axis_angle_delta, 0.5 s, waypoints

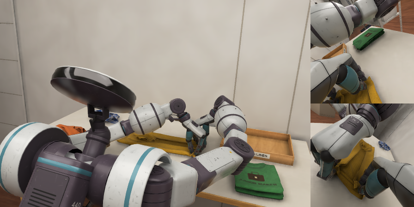R 946 -139 824, 0 0 -100, -6 100 0, 0, tips 20 43 154, 29 63 155, 6 64 154. L 819 -152 825, 0 0 -100, -5 100 0, 1, tips 21 -44 154, 30 -65 155, 6 -65 155. Base. Camera -482 -473 1487, 88 37 -30, 40 -92 3

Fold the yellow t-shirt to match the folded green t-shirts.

right position: -0.1 1.8 3.7; rotation: -0.80 0.24 0.56 0.1; gripper: 0.0; thumb: 0.3 2.3 -0.8; index: 0.0 -1.4 -0.6; middle: 0.0 -0.6 -0.3
left position: -0.1 2.0 3.6; rotation: 0.08 0.98 -0.18 0.2; gripper: 0.0; thumb: 0.2 -2.2 -0.7; index: -0.1 1.3 -0.5; middle: 0.1 0.8 -0.4
base: 0.0 0.0 0.0
